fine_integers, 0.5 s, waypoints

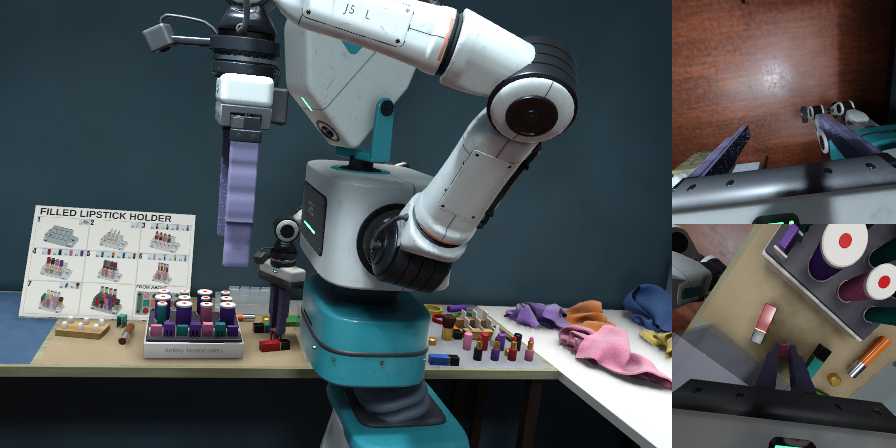R 113 -499 816, 0 0 -100, 52 -85 0, 17. L 306 398 1241, 0 0 -100, 0 -100 0, 128. Base. Camera 354 1068 1390, -22 -96 -18, -97 21 9
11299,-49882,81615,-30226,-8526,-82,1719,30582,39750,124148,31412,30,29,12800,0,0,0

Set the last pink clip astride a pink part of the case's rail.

16571,-48255,90660,-30641,-7099,-78,42,30579,39763,124148,31408,29,32,12800,-11,-1,0
